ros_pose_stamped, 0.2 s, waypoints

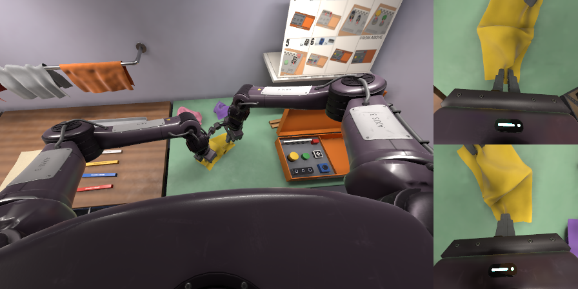R 487 -104 51, -5 16 -99, 94 34 1, 0. L 404 13 51, 13 -11 -99, -66 -75 0, 9. Base. Head -6 62. Camera 120 -7 709, 47 -5 -88, -10 -99 0
right_pose: {position: {x: 0.4870, y: -0.1038, z: 0.0508}, orientation: {x: -0.574, y: -0.814, z: -0.052, w: 0.068}}
right_gripper: {position: 0.0000}
left_pose: {position: {x: 0.4035, y: 0.0128, z: 0.0513}, orientation: {x: 0.931, y: -0.355, z: 0.081, w: 0.030}}
left_gripper: {position: 0.0086}
base: {forward: 0.0000, left: 0.0000, turn_left: 0.000}
head: {pan: -0.101, tilt: 1.079}

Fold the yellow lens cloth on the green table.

right_pose: {position: {x: 0.4890, y: -0.1061, z: 0.0649}, orientation: {x: -0.574, y: -0.814, z: -0.051, w: 0.069}}
right_gripper: {position: 0.0008}
left_pose: {position: {x: 0.4028, y: 0.0147, z: 0.0656}, orientation: {x: 0.931, y: -0.355, z: 0.080, w: 0.029}}
left_gripper: {position: 0.0042}
base: {forward: 0.0001, left: -0.0002, turn_left: 0.000}
